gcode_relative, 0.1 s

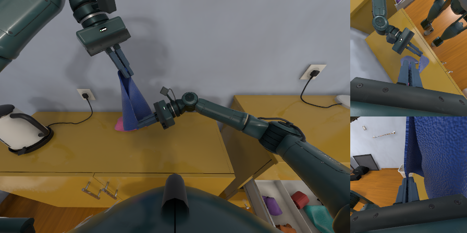R 419 131 472, -32 91 -26, 94 34 1, 3. L 460 143 654, -9 -37 -93, -66 72 -22, 4. Base. Head 0 43. Camera 112 0 799, 73 0 -68, 0 -100 0

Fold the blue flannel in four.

T1 G91 G1 X0.0 Y0.0 Z0.0 A0.0 B0.0 C0.0 S0.0
T2 G91 G1 X0.0 Y0.0 Z0.0 A0.0 B0.0 C0.0 S0.0
